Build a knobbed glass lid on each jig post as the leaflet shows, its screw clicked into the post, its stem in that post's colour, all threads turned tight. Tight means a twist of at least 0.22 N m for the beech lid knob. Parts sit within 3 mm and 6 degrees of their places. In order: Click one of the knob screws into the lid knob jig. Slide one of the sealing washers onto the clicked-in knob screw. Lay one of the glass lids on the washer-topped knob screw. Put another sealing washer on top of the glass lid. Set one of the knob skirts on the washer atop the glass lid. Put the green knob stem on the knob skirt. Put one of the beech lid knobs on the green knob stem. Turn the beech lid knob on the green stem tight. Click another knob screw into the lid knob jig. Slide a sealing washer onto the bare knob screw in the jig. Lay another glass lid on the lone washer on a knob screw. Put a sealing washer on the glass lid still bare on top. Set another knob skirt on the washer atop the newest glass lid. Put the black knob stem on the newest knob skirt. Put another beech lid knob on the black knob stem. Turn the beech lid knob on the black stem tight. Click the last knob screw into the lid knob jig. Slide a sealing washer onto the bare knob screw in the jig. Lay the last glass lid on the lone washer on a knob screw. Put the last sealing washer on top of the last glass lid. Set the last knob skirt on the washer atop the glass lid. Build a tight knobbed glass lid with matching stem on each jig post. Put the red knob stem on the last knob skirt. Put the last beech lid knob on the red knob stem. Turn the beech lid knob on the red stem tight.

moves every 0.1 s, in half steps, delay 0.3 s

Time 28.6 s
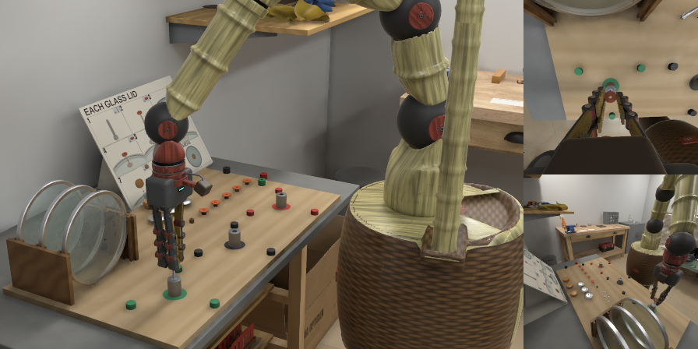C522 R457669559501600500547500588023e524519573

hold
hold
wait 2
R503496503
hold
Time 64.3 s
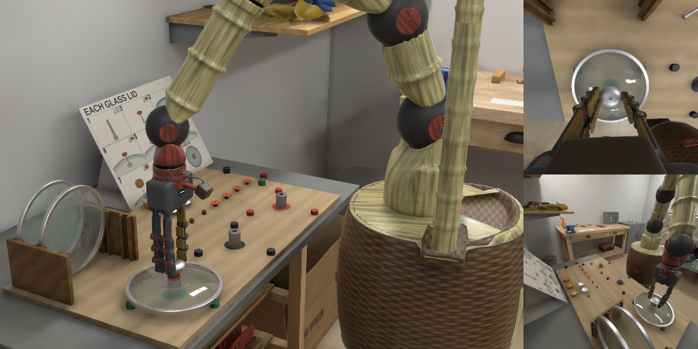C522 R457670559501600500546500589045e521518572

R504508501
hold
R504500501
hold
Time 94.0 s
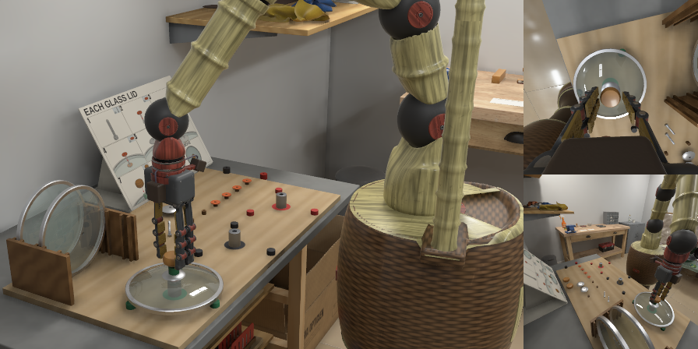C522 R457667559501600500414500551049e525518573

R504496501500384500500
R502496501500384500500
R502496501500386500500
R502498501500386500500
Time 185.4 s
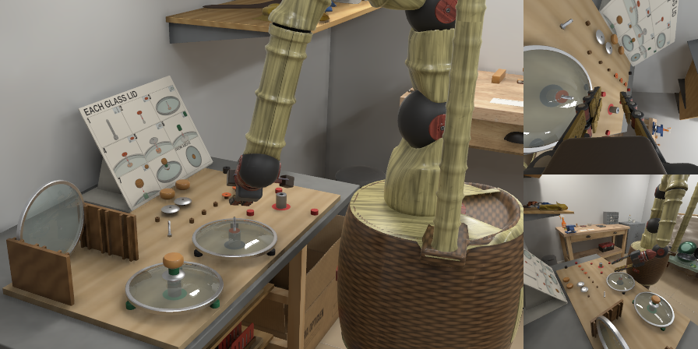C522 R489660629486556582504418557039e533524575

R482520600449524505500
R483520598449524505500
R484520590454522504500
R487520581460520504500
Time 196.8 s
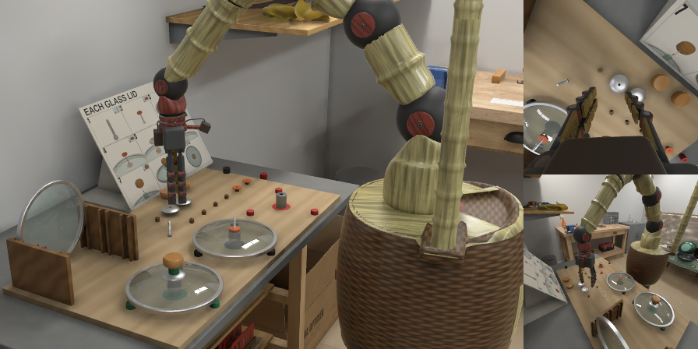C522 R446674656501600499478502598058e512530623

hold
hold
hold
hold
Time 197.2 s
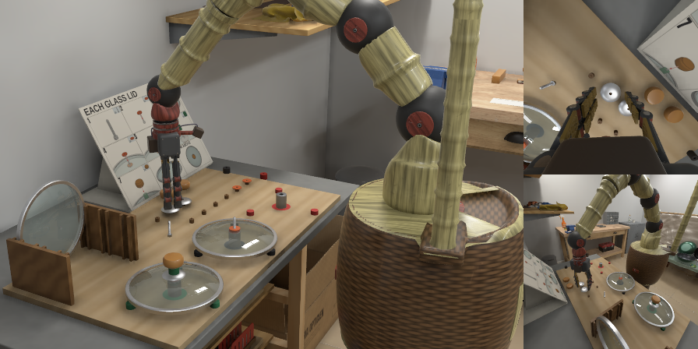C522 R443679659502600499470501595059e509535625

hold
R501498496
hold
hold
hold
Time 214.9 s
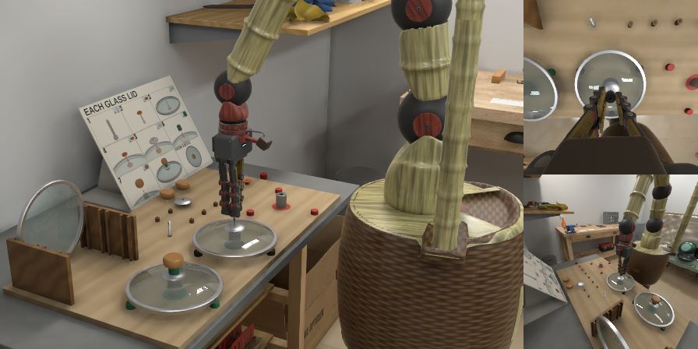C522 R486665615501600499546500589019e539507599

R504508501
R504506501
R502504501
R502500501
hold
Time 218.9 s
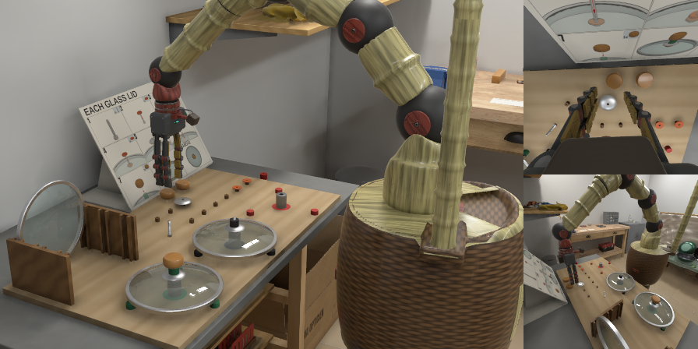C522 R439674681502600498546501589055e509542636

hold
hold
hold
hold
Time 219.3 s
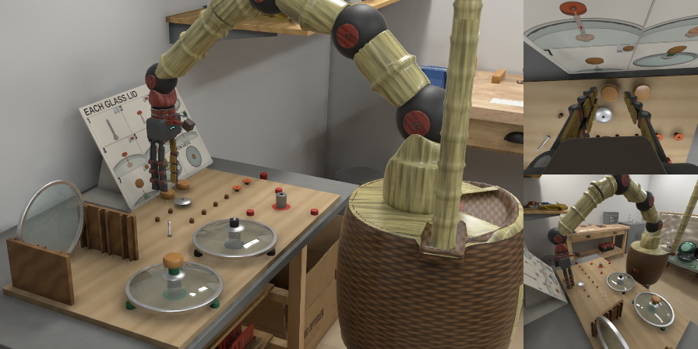C522 R437678684501600499546501589055e508545637

hold
R501496496
hold
R501496496
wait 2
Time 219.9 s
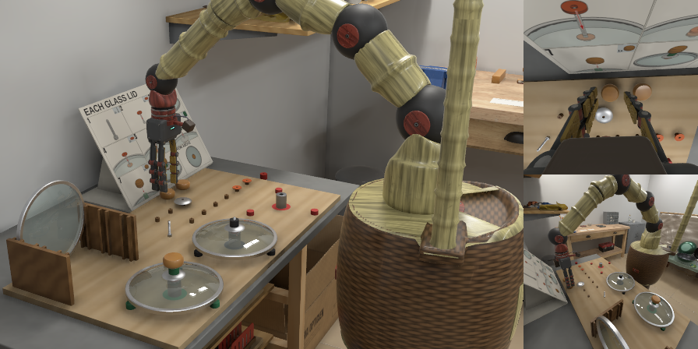C522 R437678683501600499546500589055e508545637

hold
R501514498
R501530498
R501534498
R501522498
R503510497
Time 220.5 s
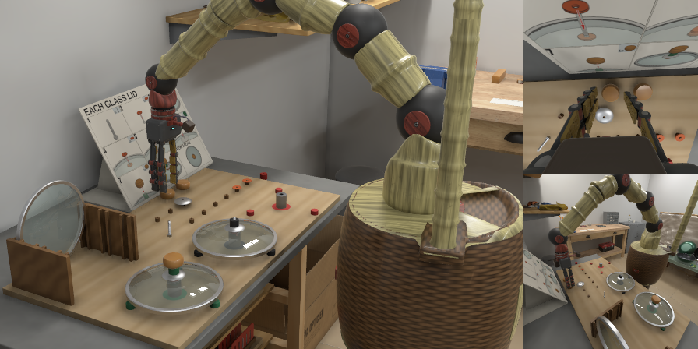C522 R437679683501600499546500589055e508546637

hold
R503496499
R503496499500500500479
hold
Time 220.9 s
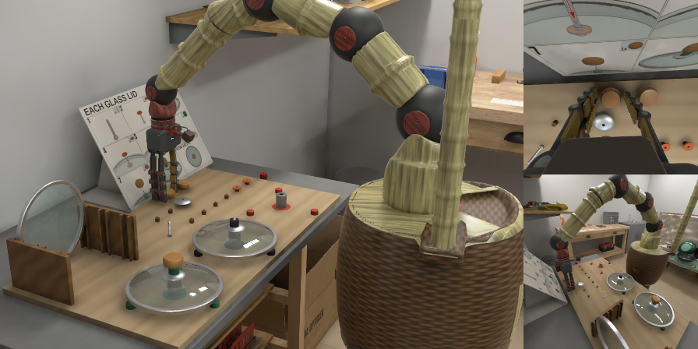C522 R437685683501600499546500589055e506549638

R501496498
hold
hold
hold
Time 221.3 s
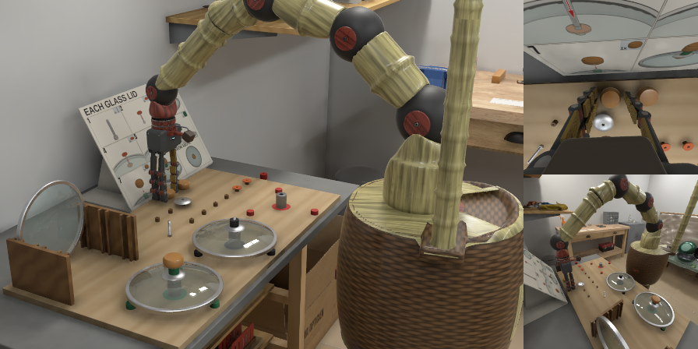C522 R437685683501600499546500589055e506549638

hold
hold
hold
R501498498500500500492
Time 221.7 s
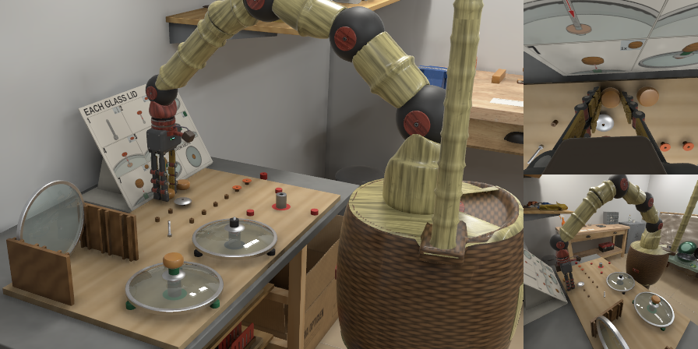C522 R437685683501600499546500589041e506549638

hold
hold
hold
hold
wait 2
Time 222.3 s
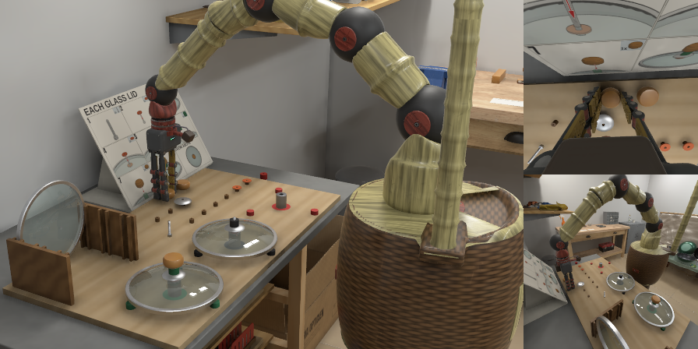C522 R437685683501600499546500589040e506550638

R503480497
R507462492499496502500
R519444473501486503500
R534440453500474500500
R546442434501464498500
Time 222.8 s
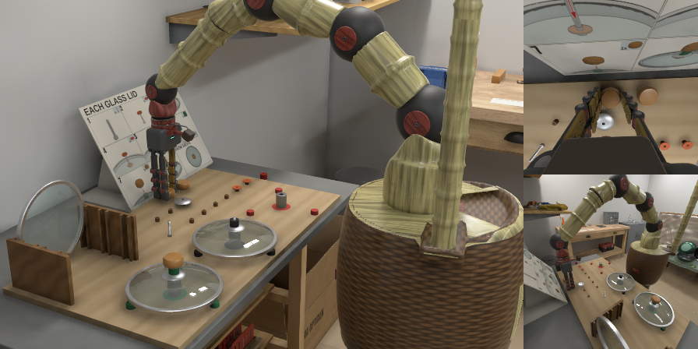C522 R437683683501600499546500589040e506549638

R552450423499458497500
R556458418499456497500
R556462418499454497500
R559468415499452497500
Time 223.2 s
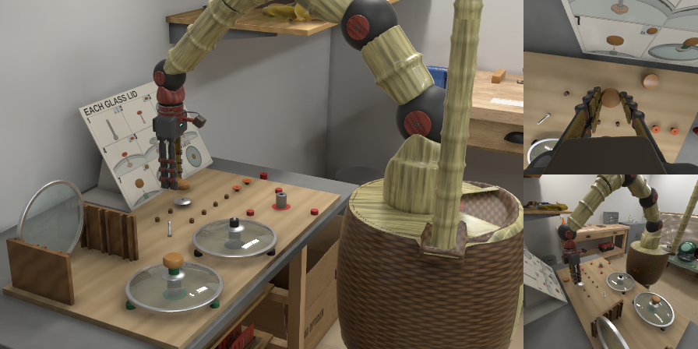C522 R445672673500600500527500596040e513536632

R559470415498452499500
R561474416498452499500
R562476414498450499500
R562480414499450497500
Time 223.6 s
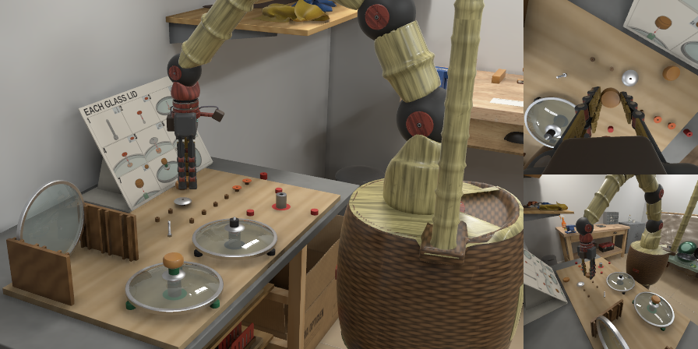C522 R457665656501600500494500600040e522523621

R560482413499452497500
R560488413498452499500
R560492418498452499500
R556496425498456499500
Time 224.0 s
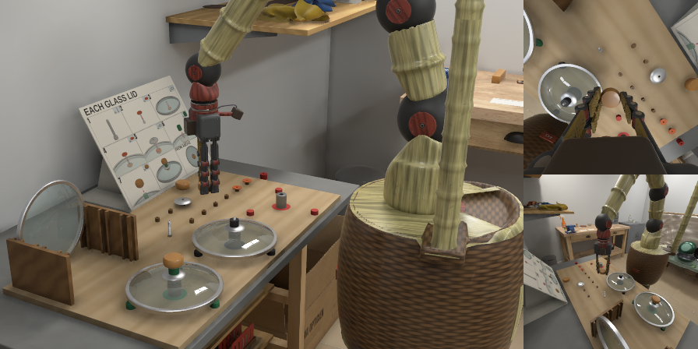C522 R469661638501600500459500591040e531513611

R550504433498460499500
R538514448498470499500
R526520465498478499500
R515522482
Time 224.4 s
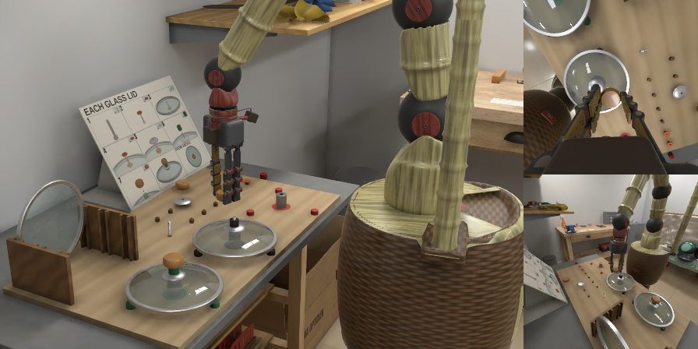C522 R482660619500600500429500571040e542506600

R507520494
R502510501500500500500
hold
hold
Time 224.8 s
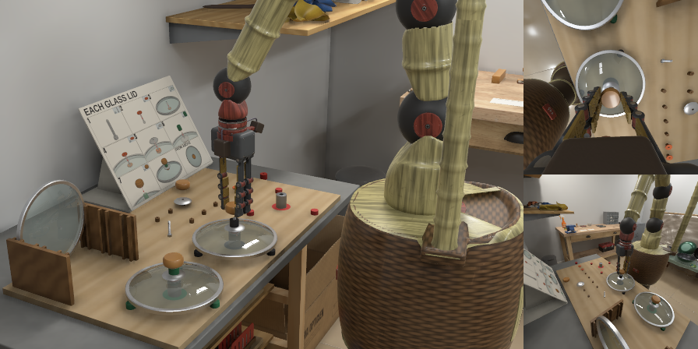C522 R486664614501600500423501563040e541507598

hold
hold
hold
R503498503
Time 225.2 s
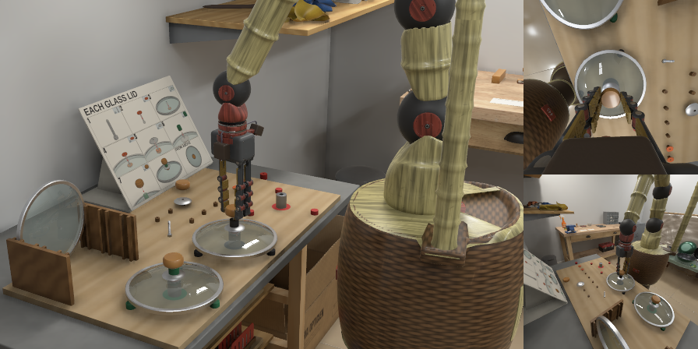C522 R485665614501600500423501563040e540508599

R504498506
hold
hold
R502496501
hold
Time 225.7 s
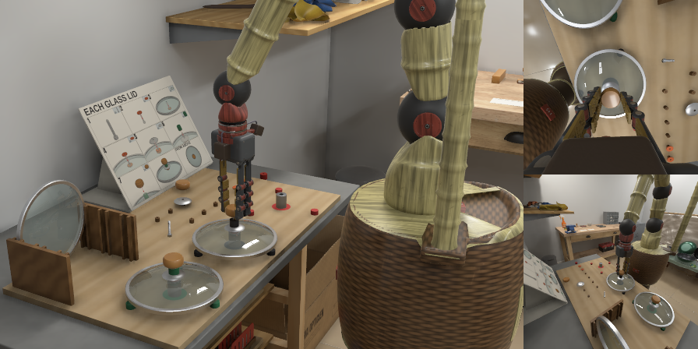C522 R486666615501600500422501563040e540508599

R502498501
R502504501
R502506501
R502508501
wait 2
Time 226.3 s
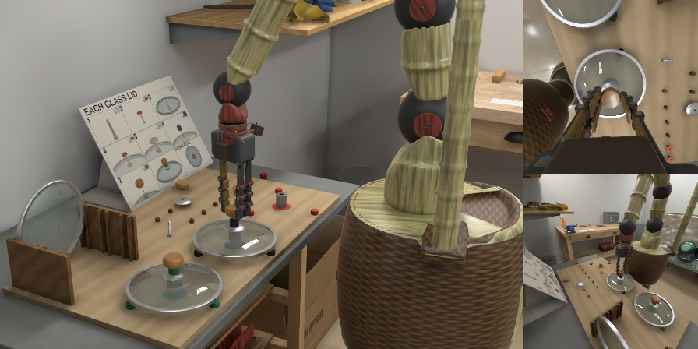C522 R486666615501600500423501563040e539508599

R502500501500546500500e488502504
R502500501500590500500
R502500501499610502500
R502500501499612502500
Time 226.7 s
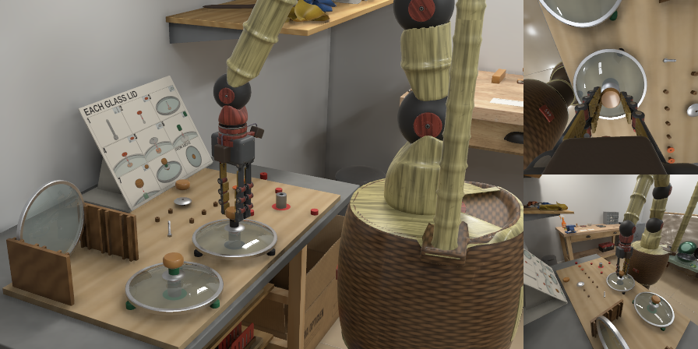C522 R486667615501600500424501565040e538508599

R502500501499614502500
R502500501500614500500
R502500501500612500500
R502500501499612502500
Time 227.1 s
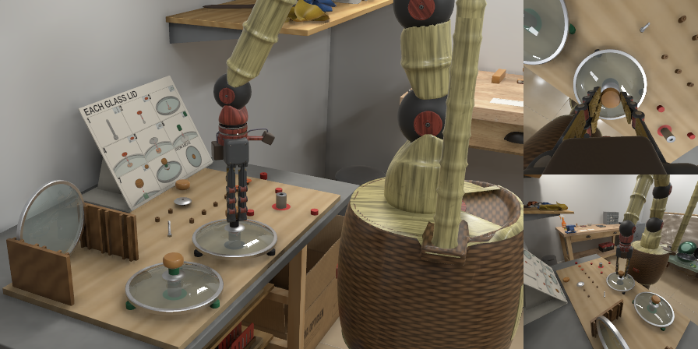C522 R486667615501600500483500599040e538508599

R502500501501614503500
R500500500501614503500
R500500500499612502500
R500500500499612502500
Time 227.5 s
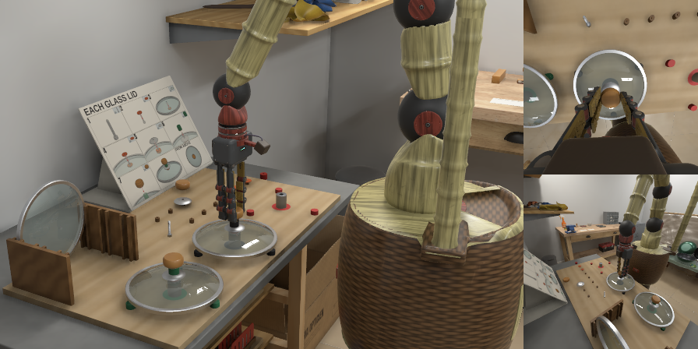C522 R486667615501600500561499580040e538509599

R500500500499614502500
R500500500501614503500
R500500500501612503500
R500500500501612503500
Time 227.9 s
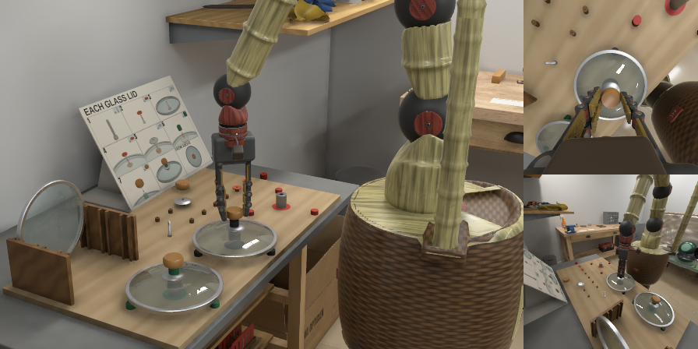C522 R486667615502600500600498500040e538509599

R499500502501614503500
R499500502501614503500
R499500502501612503500
R499500502501606503500
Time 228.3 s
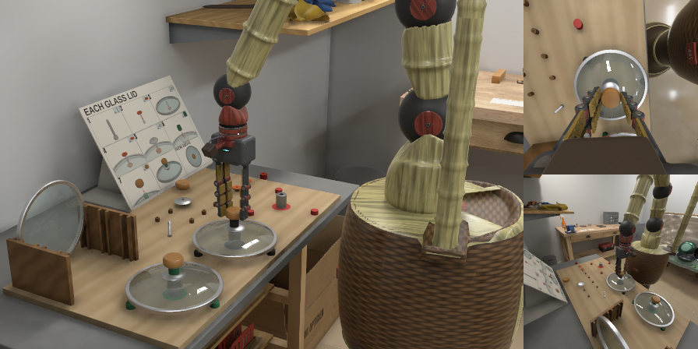C522 R486667615501600500575499434040e538509599

R499496502501568503500
R499494502502526501500
hold
hold
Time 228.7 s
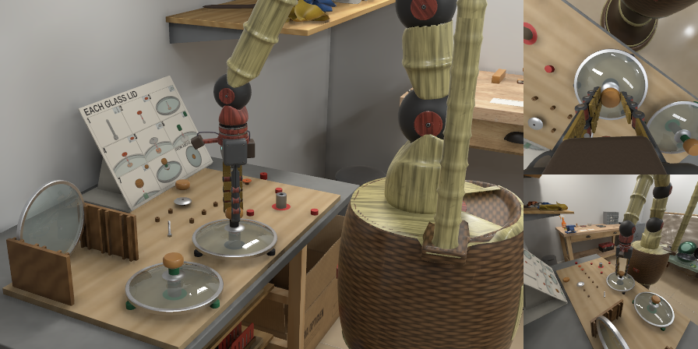C522 R486667615501600500505500400040e538509599

R499492502499500502500
hold
hold
R499492502502498501510
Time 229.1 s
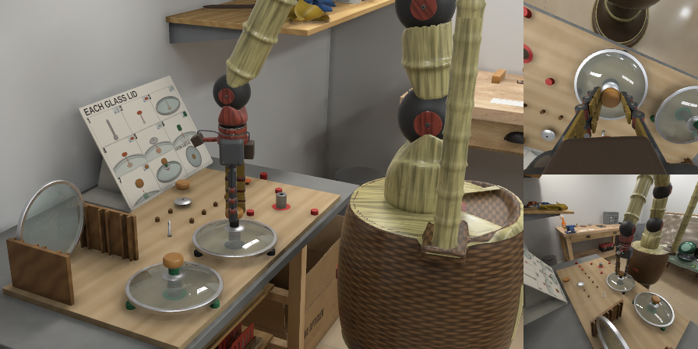C522 R486667614502600500493500400040e538509599

R499492502501498503509
R499492502499500502500
hold
hold
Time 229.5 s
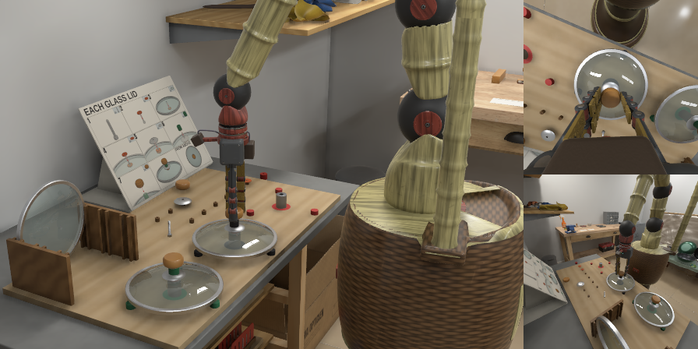C522 R486667614501600500493500400040e539509599

hold
hold
hold
hold
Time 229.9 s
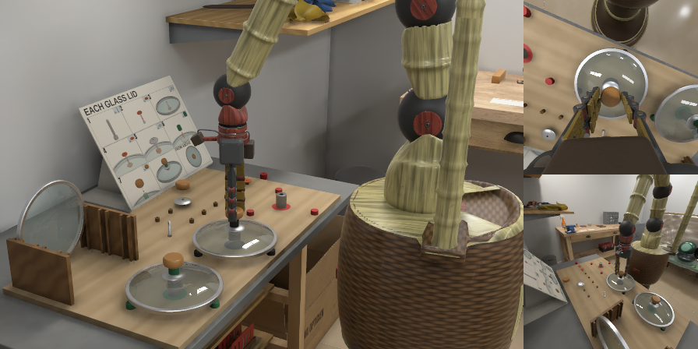C522 R485667615501600500493500400047e539509599

hold
R504498501500454500500
R504498501500406500500
R504498501500386500500
R502496501500386500500
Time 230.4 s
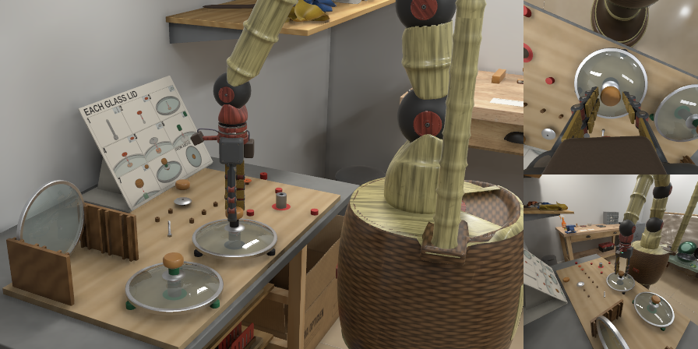C522 R485667615501600500493500400049e539508599

R502496501500386500500
R501496503500384500500
R503498503498384499500
R502498501498386499500
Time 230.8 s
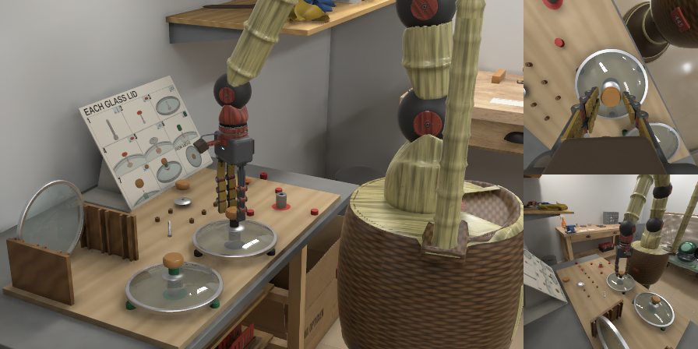C522 R485667615501600500570500429049e539508599

R502498501500386500500
R502496501500386500500
R504496501500384500500
R504496501500384500500
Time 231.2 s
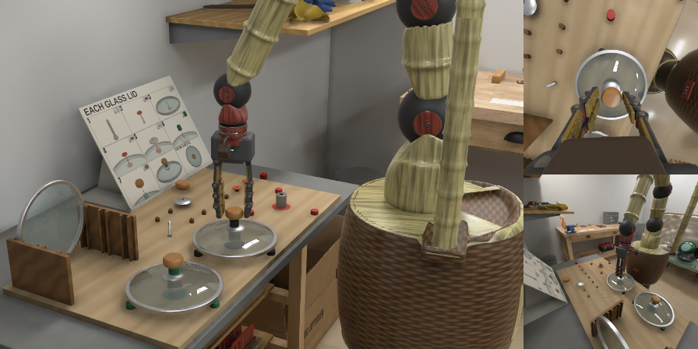C522 R485667615501600500600499494049e539509599

R504498501500386500500
R502498501500386500500
R501498503500386500500
R501496503500386500500
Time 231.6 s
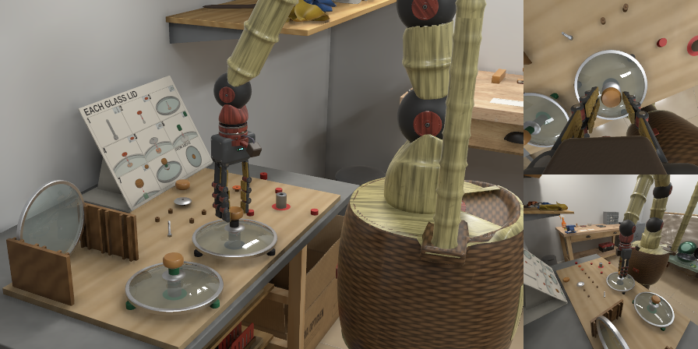C522 R486667615501600500563500577049e540508599

R502496501501386498500
R502498501501384498500
R502498501498384499500
R504498501498386499500
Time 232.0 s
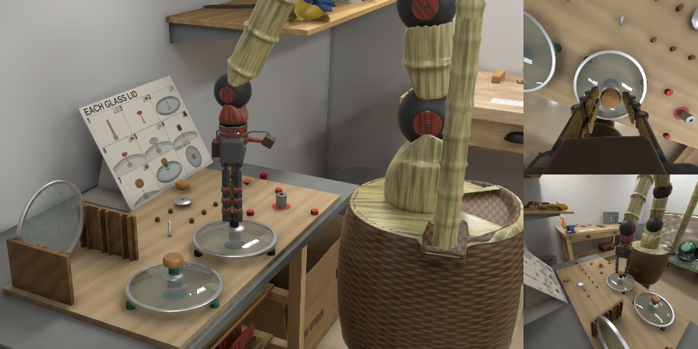C522 R485667615500600500496500600049e539509599

R504496501500386500500
R502496501500386500500
R502496501500384500500
R502498501500384500500
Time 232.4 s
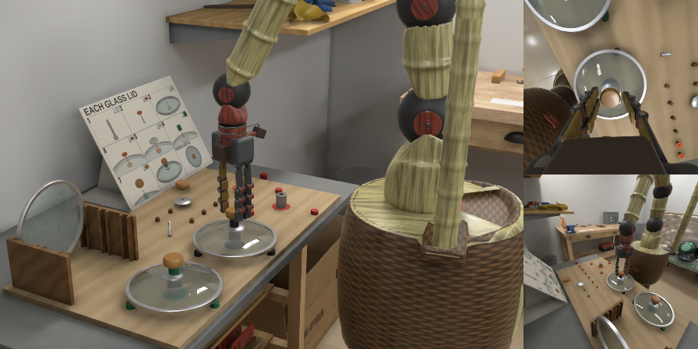C522 R485667615501600500423501564049e539509599

R504498501498386499500
R504498501498386499500
R502496501500386500500
R502496501500392500485
